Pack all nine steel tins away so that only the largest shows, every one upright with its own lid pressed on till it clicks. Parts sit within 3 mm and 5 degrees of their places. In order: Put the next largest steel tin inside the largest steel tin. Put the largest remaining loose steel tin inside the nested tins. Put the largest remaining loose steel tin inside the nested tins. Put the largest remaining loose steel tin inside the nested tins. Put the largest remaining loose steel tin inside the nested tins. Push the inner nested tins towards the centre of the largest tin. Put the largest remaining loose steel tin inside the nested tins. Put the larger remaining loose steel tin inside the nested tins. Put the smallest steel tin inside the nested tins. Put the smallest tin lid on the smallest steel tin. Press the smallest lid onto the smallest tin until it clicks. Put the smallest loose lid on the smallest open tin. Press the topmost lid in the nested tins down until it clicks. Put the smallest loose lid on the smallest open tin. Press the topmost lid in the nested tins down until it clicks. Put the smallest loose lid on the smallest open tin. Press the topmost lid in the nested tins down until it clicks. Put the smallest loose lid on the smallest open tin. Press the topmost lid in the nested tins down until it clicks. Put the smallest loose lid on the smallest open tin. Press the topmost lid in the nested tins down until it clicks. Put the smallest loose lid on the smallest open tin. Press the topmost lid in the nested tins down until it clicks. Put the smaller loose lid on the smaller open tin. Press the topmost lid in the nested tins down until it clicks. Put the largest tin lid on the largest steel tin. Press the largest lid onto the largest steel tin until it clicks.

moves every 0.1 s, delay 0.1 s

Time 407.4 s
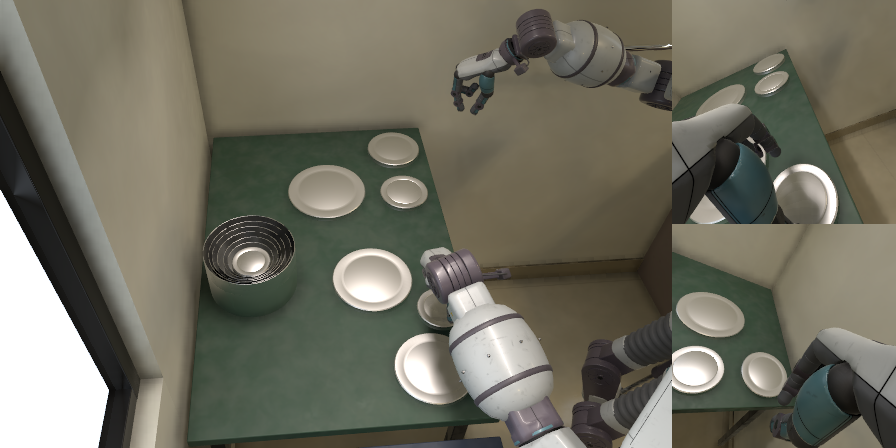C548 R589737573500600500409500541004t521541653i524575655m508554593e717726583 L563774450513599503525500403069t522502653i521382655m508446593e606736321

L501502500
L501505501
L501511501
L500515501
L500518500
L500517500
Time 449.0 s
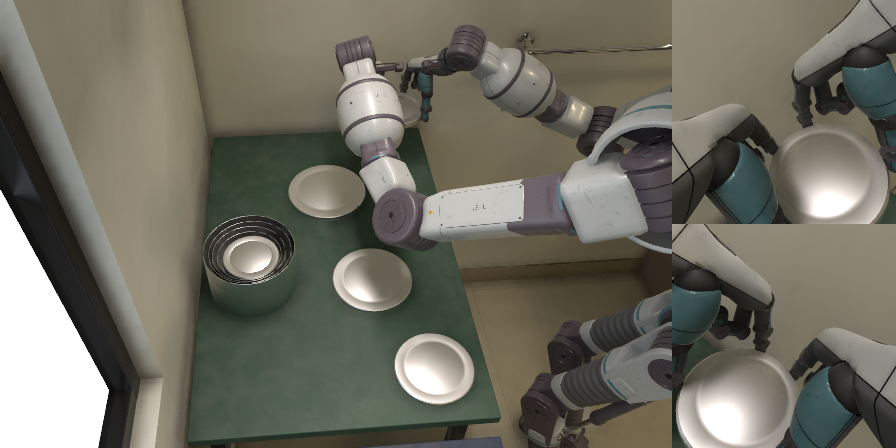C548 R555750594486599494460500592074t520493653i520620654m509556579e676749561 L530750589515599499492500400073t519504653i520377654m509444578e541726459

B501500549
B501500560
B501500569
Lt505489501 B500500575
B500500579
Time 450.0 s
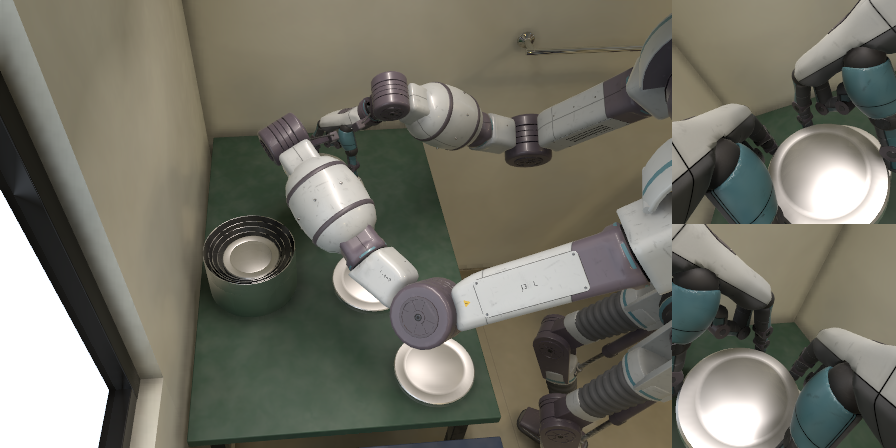C548 R500750527490599488423500564074t520493653i520620654m509556579e622749552 L479750512515599506537500407073t520504653i520377654m509444578e548726400

B500500555
B501500544
B501500531
B500500518
hold
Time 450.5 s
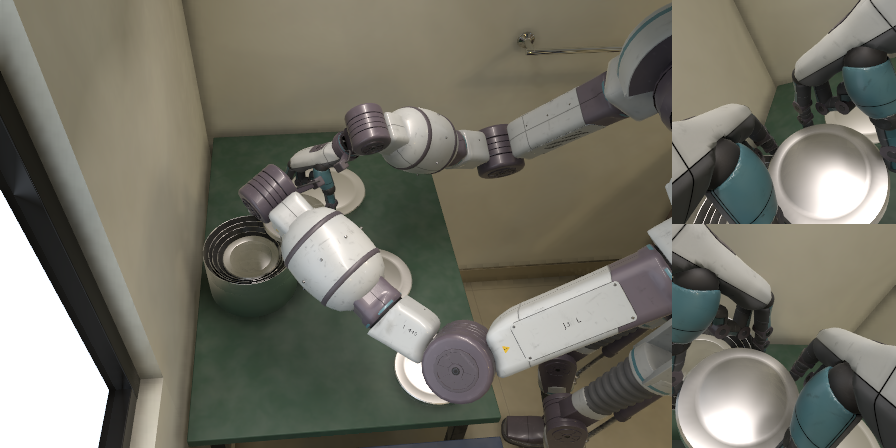C548 R488750495492599487413500549074t520493653i520619655m509556579e603749542 L470750476513599509553500415073t520504653i520377654m509444578e558726379

hold
hold
hold
hold
hold
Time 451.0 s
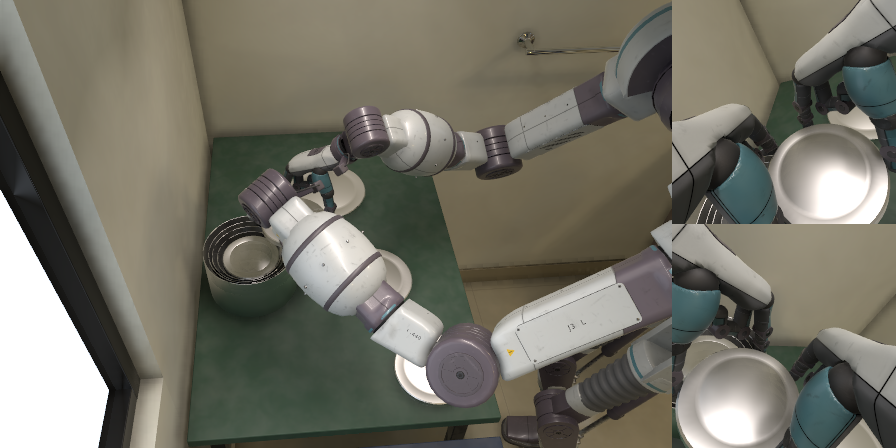C548 R488750493493599486412500548074t520493653i520619655m509556579e603749541 L470750474513599508554500416073t520504653i520377654m509444578e559726378

hold
hold
R496499497500498500500 L500498501500498500500
R491499495500496500500 L497498499500496500500
R484499494500492500500 L493499495500492500500
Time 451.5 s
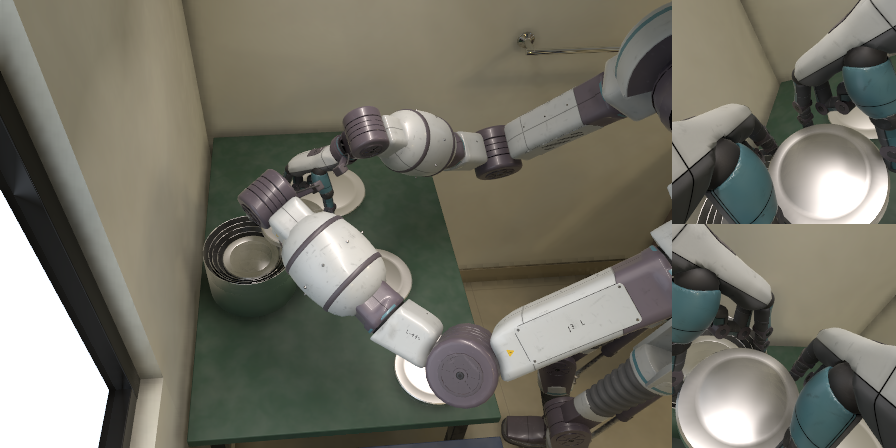C548 R487750493493599486412500547074t520493653i520619655m509556579e602749541 L470750474513599508555500416073t520504653i520377654m509444578e559726378

R479499492499489500500 L490499491500488500500
R473499490499485500500 L486499487501485500500
R468498489499483500500 L484499485501483500500
R466498488500482501500 L483499484501481500500
R465499487499481501500 L483499484500480500500
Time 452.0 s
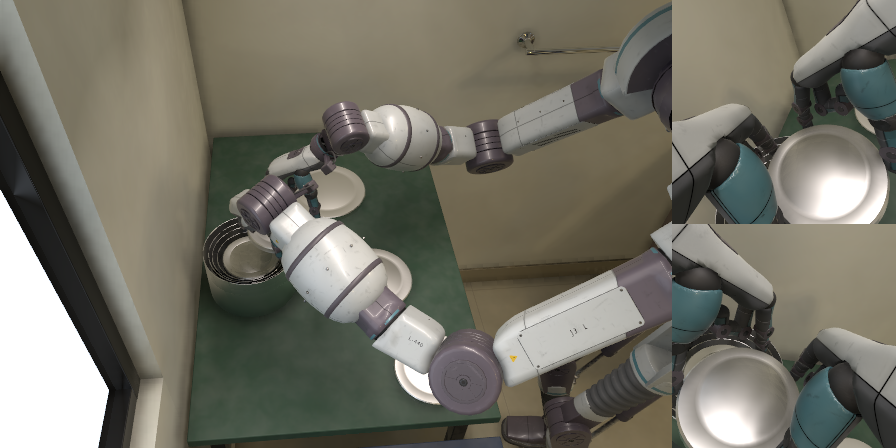C548 R476750490497599485404501528074t520492653i519619655m509556579e595744541 L463750468511599511571499430074t519504653i519377654m509444578e560726375

R466500486499481501500 L484500485500481501500
R466499487499482501500 L485500486500482501500
R470499487499484501500 L486501488500483501500
R474500488499487501500 L488500491500485501500
R482501491499490501500 L492501494501490501500
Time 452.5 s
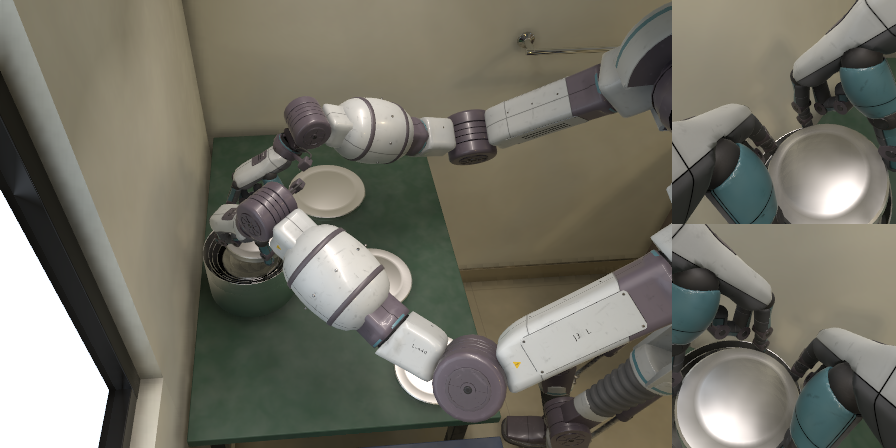C548 R460750484501599485400501496074t520492653i520618655m509556579e583734538 L455750459507599514590499456073t520504653i519377654m509444578e561728373

R489502493499494501500 L496501498501494500500
R495501496 L499501500500497500500
R498500497500499500500
R500499498500500500500
hold
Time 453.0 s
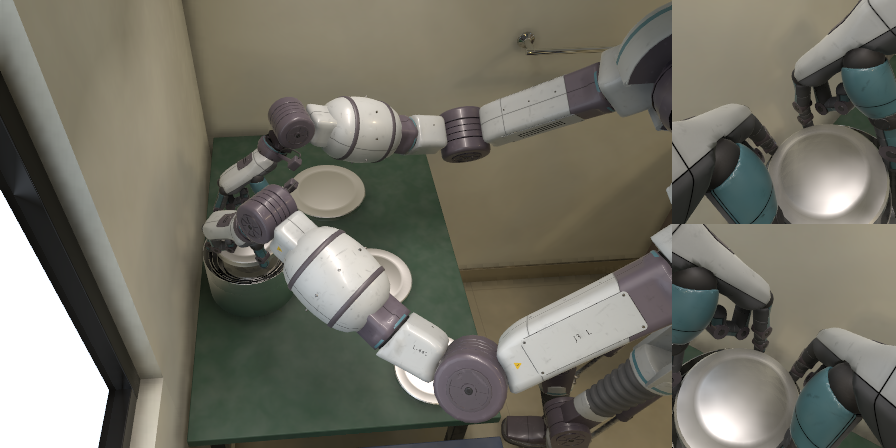C548 R455751482503599484401500486074t520492653i520618655m509556579e579731536 L452751456506599514594500466073t520504653i519377654m509444578e562728373

hold
R499501497 L500502503
R499504497 L500504502
R498508496 L499509502
R498511496 L499511502
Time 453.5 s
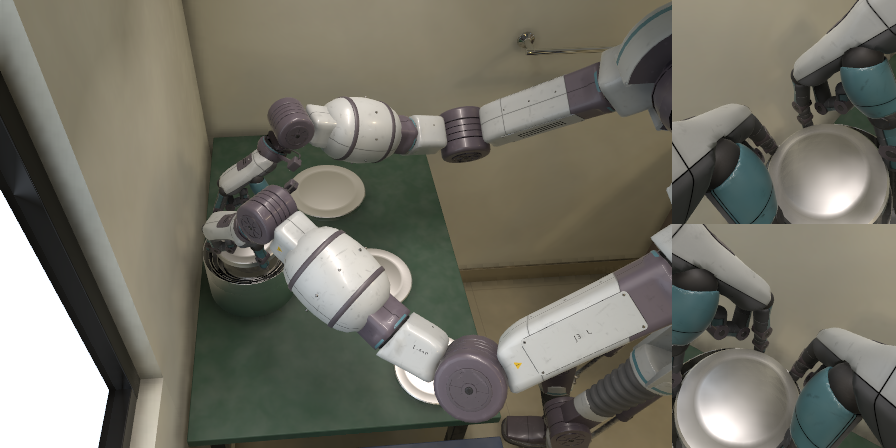C548 R454752482503599485401500486074t520492653i520618655m509556579e580731536 L452752456506599514594500466073t520504653i519377654m509444578e562729374

R499510497 L500510502
R500507497 L501507503
R500503497 L501503503
hold
hold
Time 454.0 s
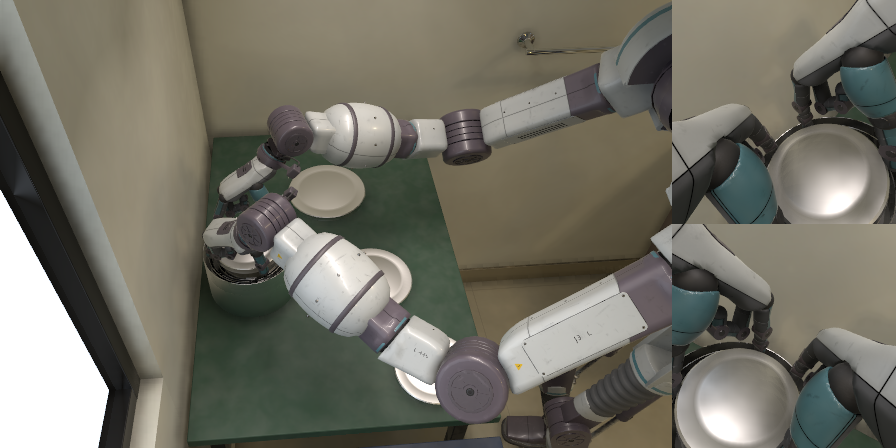C548 R454756481503599485401501486074t520492653i520618655m509556579e580732535 L452756456506599514594500465073t520504653i519377654m509444578e563730374

Lt503489502
hold
R500500498 L501501503
R500502498t505513502i501492501 L501502503
R500503498 L501503503
R499503497 L500503503
hold
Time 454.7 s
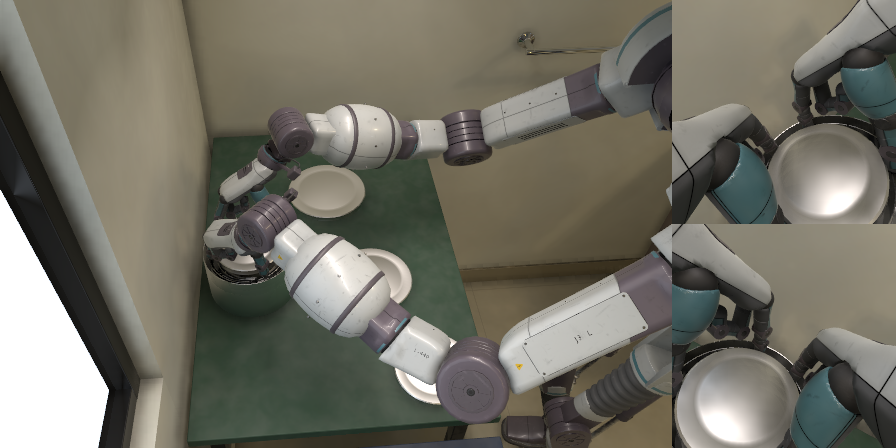C548 R454757481503599484401500486074t520492653i520618655m509556579e581733535 L452757456506599514594500466073t520503653i519377654m509444578e563730374

hold
hold
R500498501t504511502i501493501 L500498500t503491501i502507502
R500497503t502504501i501497500 L499497498t502497501i501503501
R499495503t500499500i500501500 L499495497t500501500i499500500
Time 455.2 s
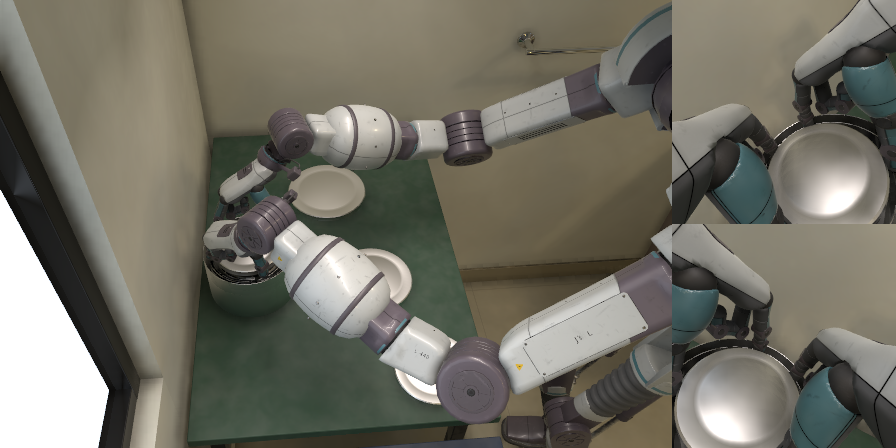C548 R454757482503599484401500486073t521493653i520618655m509556579e581733535 L451758456506599514594500466072t520502653i520377654m509444578e563730374

R499493502 L500493498i499499500
Rt499498500i500502500 L500495499t499502500i500499500
Rt500497500i501504500m500499504 Lt500505500i501497499m500501504
Rt500497500i501506500m500500507 Lt501507500i502495499m500502508
R500500500t501499500m500500507 Li502497499m500501510
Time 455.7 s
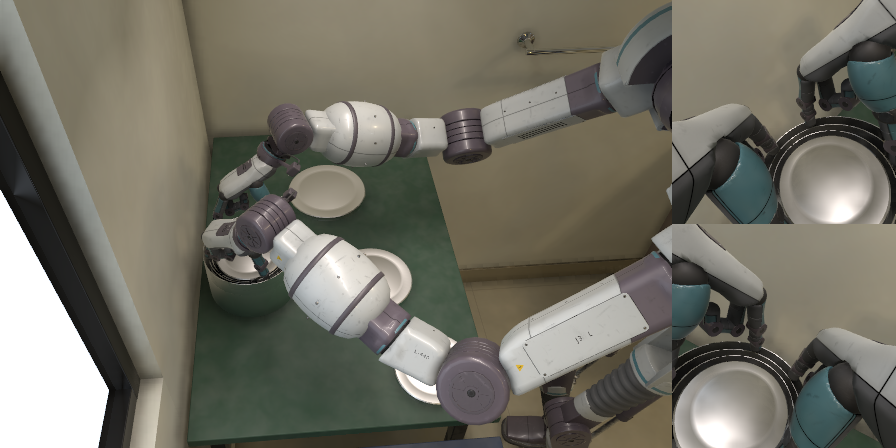C548 R454756483503599484401500486078t520490653i520622654m509555581e580732536 L451756455506599515594500465078t519507653i520375654m509445581e563730373

Ri501502500m500500508 Lm500500509
Rt501501500m500499506 Lt501501500m500500506
Rm500499505 L500499500t501500500m500500504
Rm500500503
Rm500500502
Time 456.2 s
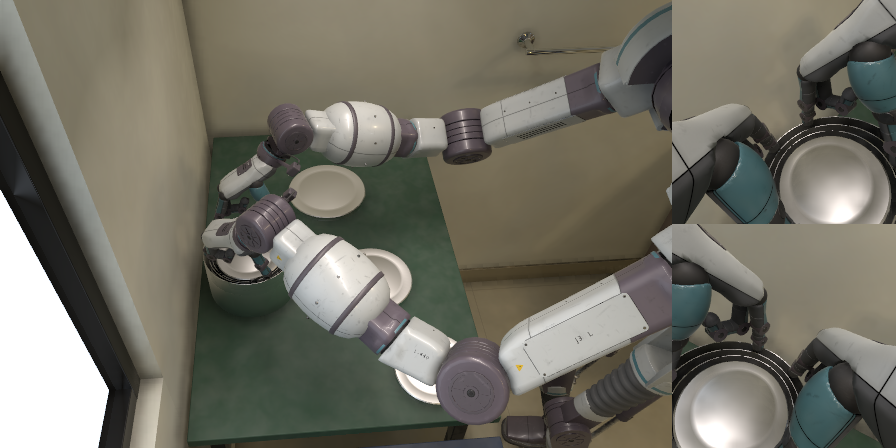C548 R454755483503599484401500486079t521490653i521626654m509554591e580732536 L451755455505599515594500465082t521511653i521373653m509446592e563730373

hold
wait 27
R501499496498501500500t500504501i500498501 L501499503502499500500t500496501i500507502
R503499492496502500500t500508501i500495501 L502499506504498499500t500493501i500510502
R504499490495502500500t500511500i500492500 L503499509505497498500t500490500i500512501
R503499491496502499500t500510500i500491500 L502499508504497498500t500489500i500504500
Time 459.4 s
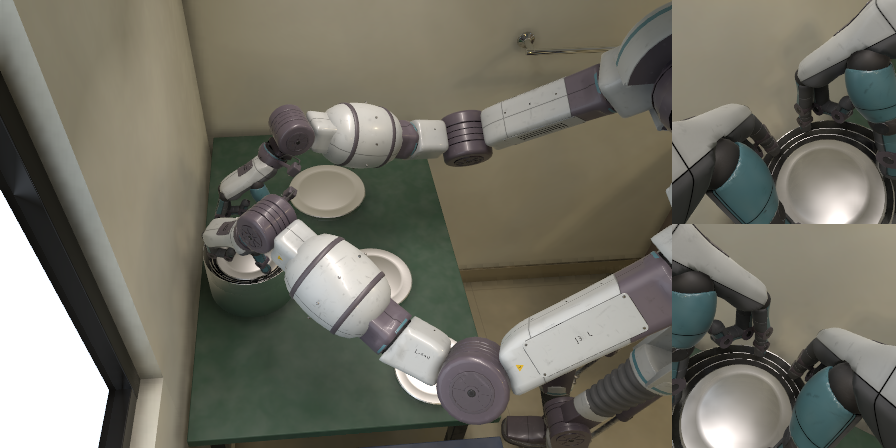C548 R455755480502598481401500488071t521496654i521621655m509554593e581733535 L452755457506598518594500467072t521505654i522381655m509446593e563730374

R501501495497502499500t500503500i500497500 L501500505t500497500i500503500
R500504498t500503500i500497500 L500503501501500500500t500497500i500503500
R500505500t500504500i500497500 L500505500t500497500
R500504500t501515500i501486501m500500497 L500505500t500485501i500513501m500500497
R500504501t499500500i500500499m499500500 L500504500t500499500i500501500m500500501
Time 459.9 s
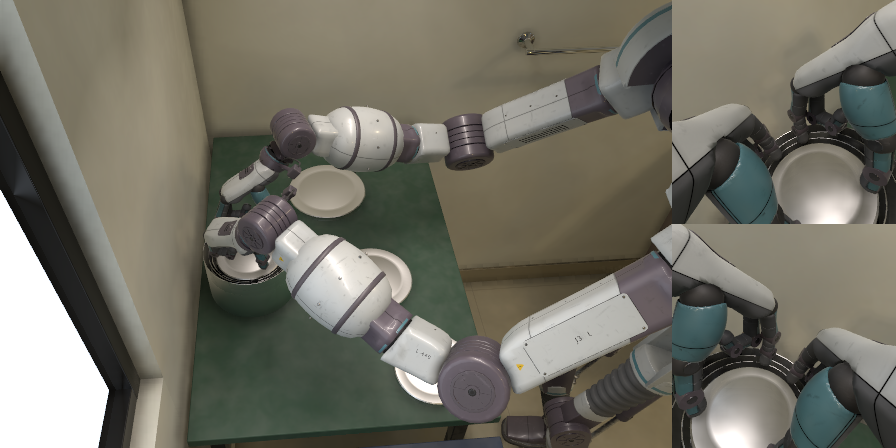C548 R455756478503597477401500490058t522505653i522612655m509554593e582735534 L452756459507597521595500469059t521496654i522388655m509446593e564732375

R501505501t500496500i500502500m500500501 L501505500t500494500i500506500m500500499
R500505500i499505499 L500505500t500506499i500494499m500500502
R500504500 L500505500
Lm500500501
hold
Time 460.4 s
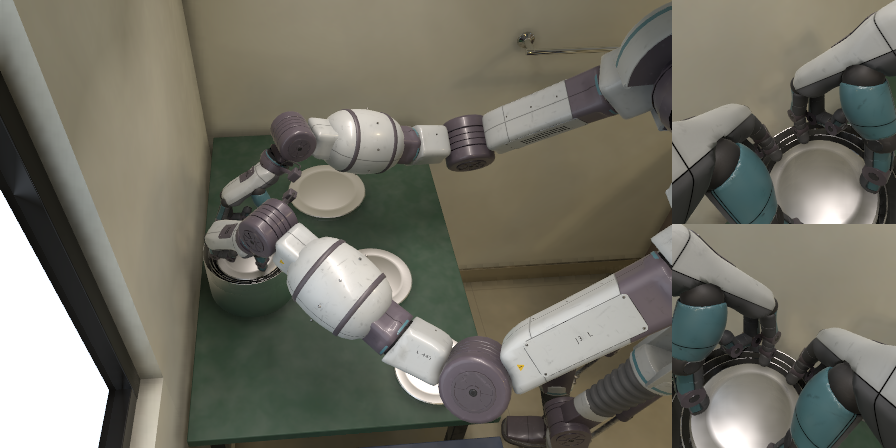C548 R455758478503597477401501490058t522504654i521611654m509554593e582735533 L452758459507597521595500469058t522495653i522389655m509446593e565732375

hold
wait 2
R500503500 L500503500
R500506500 L500506500
R500508500 L500508500
R500507500 L500507500
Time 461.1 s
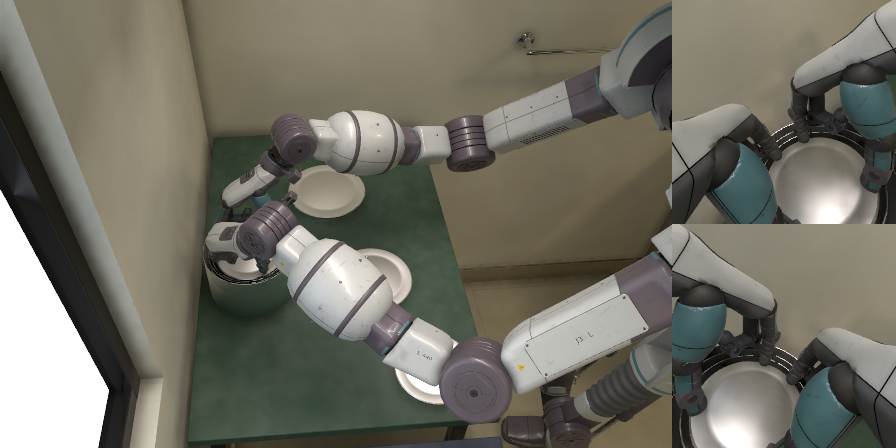C548 R455760478503597477401501490059t522504653i521611654m509554593e583736533 L452760459507597521595500469059t521496653i522388655m509446593e565733375

R500509500 L500508500
R500512500e503503503 L500511501
R500514500t499501500 L499512501
R499515500 L499514501
R499515499
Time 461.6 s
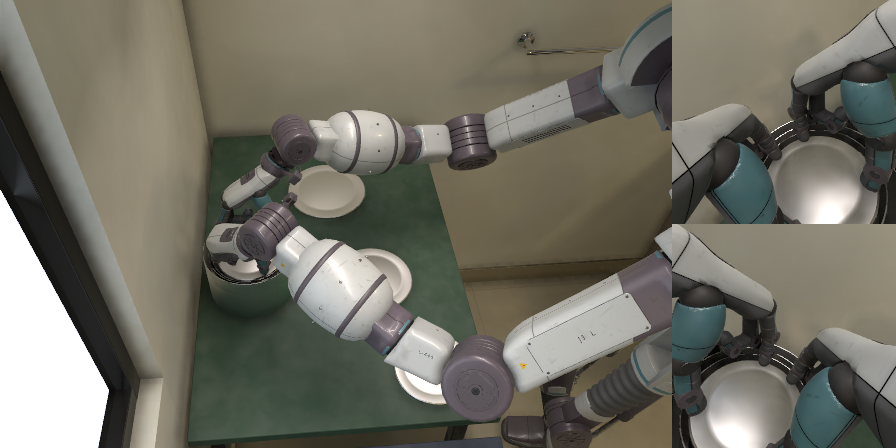C548 R455760479503597477401501490059t522504653i521612654m509554593e582735534 L453761459508597521595499469059t522496653i521388655m509446593e565733376

R499514499 L499513500
R499509500t498500500 L499508501
R499504500i501500501 L498502501i500501500
R498498500 L498496501
R499493499i501499501 L499491501t499501500
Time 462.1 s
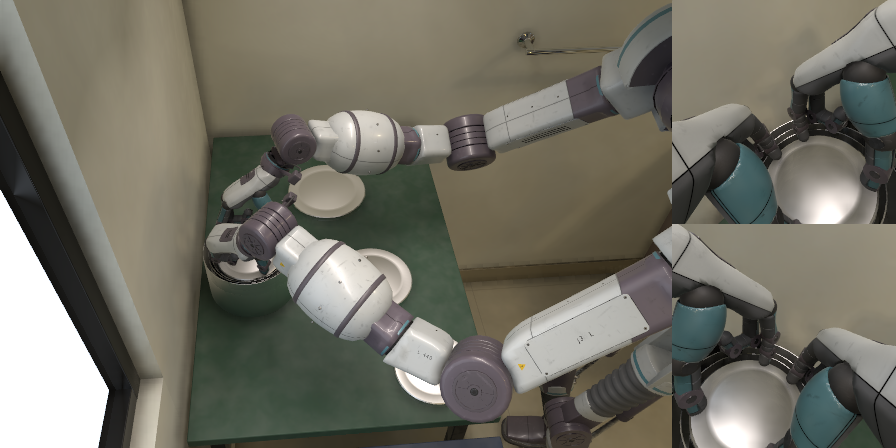C548 R455760479504597478401501490058t522504653i521612655m509554593e582736534 L453761459508597521595499469059t522496653i521388654m509446593e565733376

R499492499 L500490500e500496496
Rt500501500i500501500m500500499 L500493500e500495496
Rt501501500
Rt501500500i500500499m499500500 Lt501500500
Rt501501500i500501499m499500500
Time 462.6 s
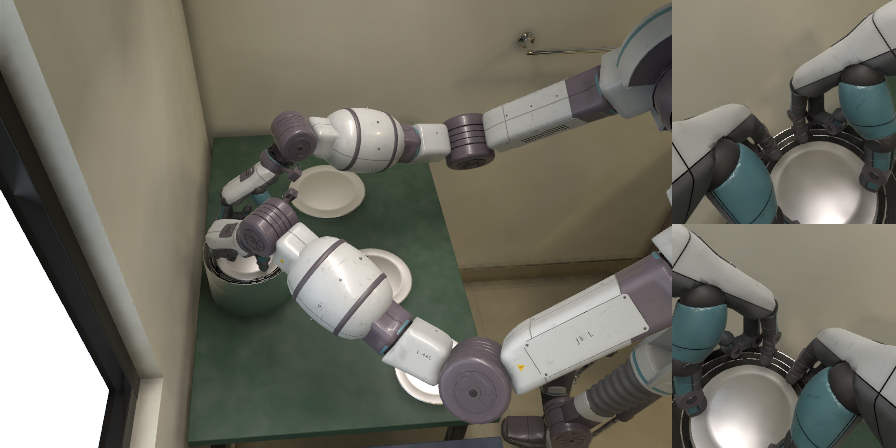C548 R455758478503597477401500490058t521505653i522613655m509554592e582735534 L453758459507597521595500469059t521496653i521388654m509446593e564732375

Rm500500499
Rt500499500i499500500m501500501 L500502500
R500502500
Rm500500501 L500502500
hold
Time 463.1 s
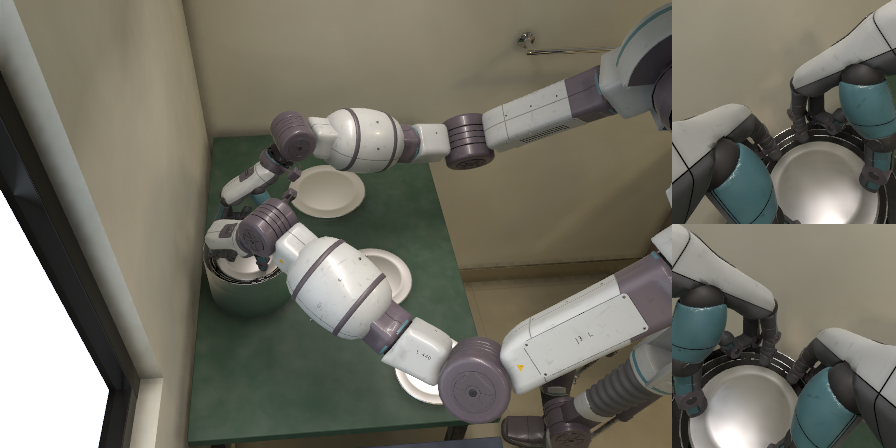C548 R455758478503597477401500490059t521504653i521613654m509554593e582735534 L452758459507597521595500469059t522496653i521388654m509446593e564732375

R500501500
hold
R500499500t500496500i500503500 L500499500t500503500i500497500
R500496500t500493500i500507500 L500496500t500506500i500494500
R500490500t500490500i500510500 L500490500t500509500i500491500
R501485500t500490500i500508500 L500484500t500510500
